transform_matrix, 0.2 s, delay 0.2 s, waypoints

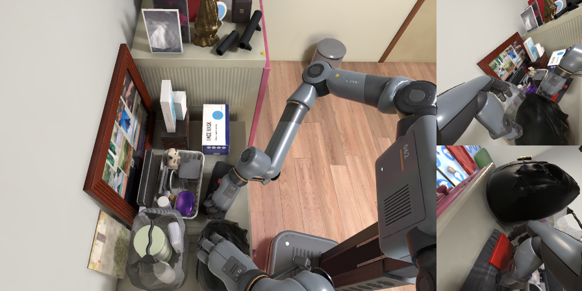R 572 45 1128, 54 0 -84, 14 99 8, 43, tips 16 5 124, 27 86 126, 6 43 73, -13 41 65. L 494 235 1361, 11 -18 -98, -89 41 -18, 62, tips 17 -8 124, 27 -86 125, 6 -87 125, -16 -86 121. Camera 494 361 2058, 10 -50 -86, -97 -22 2
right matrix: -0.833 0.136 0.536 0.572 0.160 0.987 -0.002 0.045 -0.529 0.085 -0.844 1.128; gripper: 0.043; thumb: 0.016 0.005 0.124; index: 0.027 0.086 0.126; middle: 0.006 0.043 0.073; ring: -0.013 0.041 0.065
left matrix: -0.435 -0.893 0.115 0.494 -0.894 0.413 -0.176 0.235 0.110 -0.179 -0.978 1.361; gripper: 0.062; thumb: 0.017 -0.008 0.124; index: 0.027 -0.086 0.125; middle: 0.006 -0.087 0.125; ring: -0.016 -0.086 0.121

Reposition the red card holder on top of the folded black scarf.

right matrix: -0.832 0.137 0.537 0.573 0.166 0.986 0.005 0.044 -0.529 0.094 -0.844 1.126; gripper: 0.027; thumb: 0.017 0.017 0.124; index: 0.026 0.077 0.126; middle: 0.006 0.044 0.070; ring: -0.013 0.040 0.063
left matrix: -0.436 -0.893 0.113 0.494 -0.893 0.414 -0.174 0.234 0.109 -0.177 -0.978 1.361; thumb: 0.017 -0.007 0.124; middle: 0.006 -0.086 0.125; ring: -0.016 -0.087 0.121
